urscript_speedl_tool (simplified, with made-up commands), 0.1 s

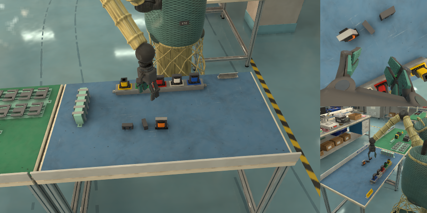R -90 881 1004, 0 100 0, -72 0 70, 74. Base. Camera 1027, -3 70 71, 100 4 0

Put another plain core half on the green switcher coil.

speedl(in_tool([0.129, -0.093, 0.036, 0.01, 0.00, 0.74]), a=5)
rq_move(88)
set_base([0.000, 0.000, 0.00])
